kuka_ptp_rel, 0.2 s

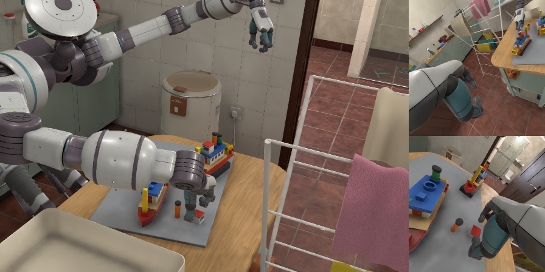R joints -43 136 75 67 137 -72 -74, 871 -266 44, 1 4 -100, 3 100 4, 27, tips 24 26 134, 25 91 135, 9 54 93. L joints 152 70 -86 84 -73 83 163, 744 499 306, 0 0 -100, -82 57 0, 13, tips 24 -35 133, 26 -81 135, 9 -54 93. Torso joints 274. Camera 1316 -1270 891, -36 80 -48, 90 44 7

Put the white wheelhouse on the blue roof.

R: PTP_REL {A1 -0.53, A2 0.07, A3 -0.20, A4 -0.13, A5 -0.08, A6 0.44, A7 -0.13}
L: GRIP(12.7)
